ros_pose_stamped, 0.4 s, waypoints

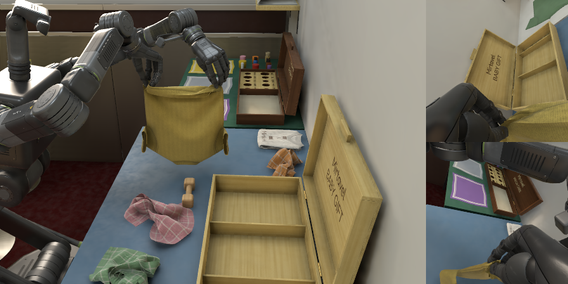R 455 1 1123, -1 0 -100, 56 83 -1, 0, tips 13 46 124, 23 56 127, 1 52 127, -12 47 122, -27 49 109. L 673 0 1123, 35 0 -94, -49 85 -18, 0, tips 17 -36 125, 21 -51 126, 5 -49 126, -12 -47 122, -27 -49 109. Base. Camera 742 -1209 1561, -6 88 -47, 100 6 -1
right_pose: {position: {x: 0.4550, y: 0.0014, z: 1.1231}, orientation: {x: -0.294, y: -0.956, z: 0.001, w: 0.005}}
right_gripper: {position: 0.0000}
right_thumb: {thumb_x: 0.0131, thumb_y: 0.0460, thumb_z: 0.1239}
right_index: {index_x: 0.0225, index_y: 0.0559, index_z: 0.1266}
right_middle: {middle_x: 0.0009, middle_y: 0.0518, middle_z: 0.1270}
right_ring: {ring_x: -0.0124, ring_y: 0.0473, ring_z: 0.1220}
right_little: {little_x: -0.0272, little_y: 0.0489, little_z: 0.1093}
left_pose: {position: {x: 0.6726, y: -0.0002, z: 1.1232}, orientation: {x: -0.265, y: 0.948, z: -0.049, w: 0.171}}
left_gripper: {position: 0.0000}
left_thumb: {thumb_x: 0.0167, thumb_y: -0.0362, thumb_z: 0.1248}
left_index: {index_x: 0.0210, index_y: -0.0509, index_z: 0.1258}
left_middle: {middle_x: 0.0046, middle_y: -0.0486, middle_z: 0.1258}
left_ring: {ring_x: -0.0124, ring_y: -0.0468, ring_z: 0.1219}
left_little: {little_x: -0.0272, little_y: -0.0493, little_z: 0.1093}
base: {forward: 0.0000, left: 0.0000, turn_left: 0.000}

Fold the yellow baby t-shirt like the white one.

right_pose: {position: {x: 0.4548, y: 0.0015, z: 1.1231}, orientation: {x: -0.294, y: -0.956, z: 0.001, w: 0.005}}
right_gripper: {position: 0.0006}
right_thumb: {thumb_x: 0.0190, thumb_y: 0.0763, thumb_z: 0.1081}
right_index: {index_x: 0.0192, index_y: 0.0349, index_z: 0.1172}
right_middle: {middle_x: 0.0053, middle_y: 0.0390, middle_z: 0.1195}
right_ring: {ring_x: -0.0124, ring_y: 0.0472, ring_z: 0.1220}
right_little: {little_x: -0.0271, little_y: 0.0489, little_z: 0.1093}
left_pose: {position: {x: 0.6728, y: -0.0002, z: 1.1232}, orientation: {x: -0.265, y: 0.947, z: -0.049, w: 0.172}}
left_thumb: {thumb_x: 0.0198, thumb_y: -0.0708, thumb_z: 0.1079}
left_index: {index_x: 0.0191, index_y: -0.0323, index_z: 0.1166}
left_middle: {middle_x: 0.0049, middle_y: -0.0381, middle_z: 0.1199}
left_ring: {ring_x: -0.0124, ring_y: -0.0467, ring_z: 0.1219}
left_little: {little_x: -0.0271, little_y: -0.0492, little_z: 0.1093}
base: {forward: -0.0001, left: -0.0002, turn_left: 0.000}
